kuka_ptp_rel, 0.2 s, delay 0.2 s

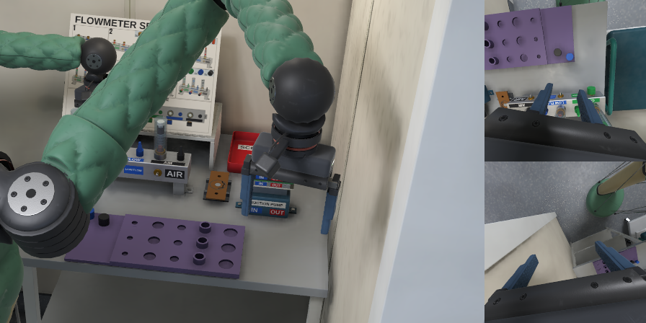R joints 121 14 53 130 49 91 26, 80 -649 564, 0 0 -100, 0 100 0, 110. L joints 84 25 -87 104 92 -90 -108, 699 -52 214, -11 -4 -99, 11 99 -5, 48. Torso joints 763. Base. Camera -871 -811 1272, 82 20 -54, 28 -96 7

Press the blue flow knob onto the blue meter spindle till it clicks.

L: PTP_REL {A1 -3.24, A2 0.54, A3 -1.12, A4 1.19, A5 -2.13, A6 2.10, A7 9.05}
L: GRIP(37.8)
